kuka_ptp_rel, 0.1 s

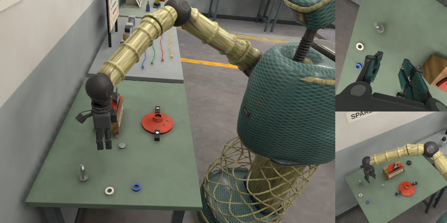R joints 122 3 50 74 -46 -69 51, 838 113 136, 0 0 -100, 0 -100 0, 52. Torso joints 531. Base. Camera 788 780 790, -21 -76 -61, -98 19 9

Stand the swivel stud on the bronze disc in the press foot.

PTP_REL {A1 -1.49, A2 -2.28, A3 0.17, A4 -4.92, A5 0.57, A6 -1.72, A7 -1.47}
